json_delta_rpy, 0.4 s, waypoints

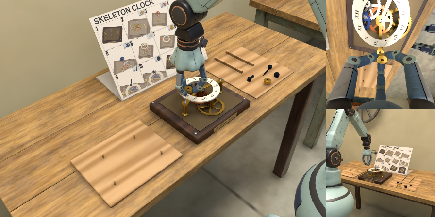R 445 -76 138, 0 0 -100, -85 52 0, 18, tips 0 -15 146, 19 11 146, -12 8 146. Base. Camera 60 620 758, 42 -62 -66, -84 -54 -3

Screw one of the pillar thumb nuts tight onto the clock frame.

{"arm": {"position": {"x": 4.5, "y": 8.5, "z": -15.8}, "rotation": {"roll": 0.2, "pitch": -0.2, "yaw": 1.4}, "grip": 0.02, "thumb": {"thumb_x": 0.0, "thumb_y": 12.2, "thumb_z": -5.9}, "index": {"index_x": -17.2, "index_y": -9.8, "index_z": -9.0}, "middle": {"middle_x": 14.8, "middle_y": -6.5, "middle_z": -8.0}}, "base": {"forward": -0.1, "left": 0.0, "turn_left": 0.0}}
